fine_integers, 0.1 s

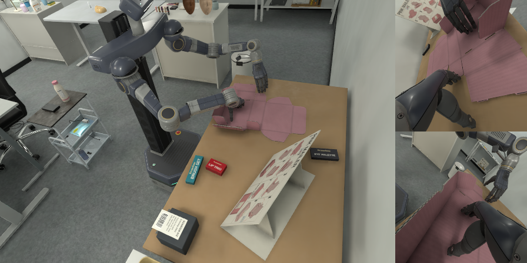R 513 44 796, 1 2 -100, -17 98 2, 94, tips 16 -6 124, 21 103 125, 4 103 125, -13 104 121, -28 102 103. L 558 331 799, 11 18 -98, -47 88 10, 96, tips 15 12 123, 21 -106 124, 4 -107 125, -12 -107 122, -28 -103 103. Base. Camera 906 -851 1694, -41 55 -72, 87 48 -13
51320,4382,79597,-2737,31173,253,9399,1561,-585,12396,2120,10306,12514,415,10324,12505,-1252,10379,12131,-2768,10219,10347,55832,33149,79910,-7123,28946,2177,9600,1533,1187,12271,2131,-10556,12387,417,-10735,12537,-1248,-10707,12197,-2756,-10298,10299,0,0,0

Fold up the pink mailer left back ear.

51345,4238,78246,-2728,31249,-511,9514,1601,-501,12436,2118,10295,12527,122,10651,12639,-1247,10398,12126,-2762,10241,10346,56003,32079,79683,-7063,29084,2350,9600,1538,1201,12267,2132,-10580,12378,523,-11200,12504,-1242,-10704,12201,-2775,-10408,10234,3,1,2
